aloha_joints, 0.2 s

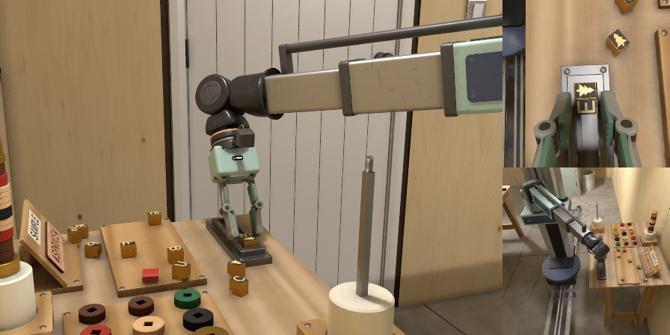R joints -40 82 125 112 21 -107 42, 456 444 825, -53 0 -85, 0 100 0, 28. Torso joints 626. Base. Camera -353 719 1140, 91 -32 -24, -33 -94 0
[-0.699, 1.429, 0.125, 0.112, 0.367, -1.860, 0.728, 0.29, 0.626, 0.000, 0.000, 0.000]

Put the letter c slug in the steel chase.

[-0.715, 1.464, 0.112, 0.099, 0.387, -1.820, 0.889, 0.29, 0.626, 0.000, 0.000, 0.000]
